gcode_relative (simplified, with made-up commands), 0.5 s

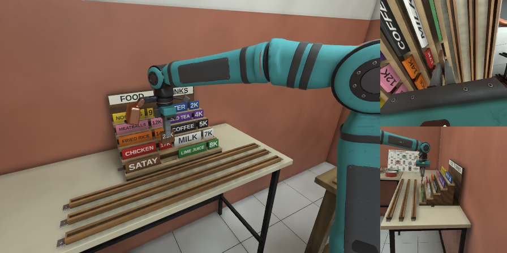R 549 442 141, 0 -1 -100, -96 -29 0, 7. Base. Camera -137 458 463, 91 -15 -40, -17 -99 -2

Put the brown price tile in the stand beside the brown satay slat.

G91 G1 X0.3 Y0.0 Z-59.1 A0.3 B0.0 C0.0 S0.0
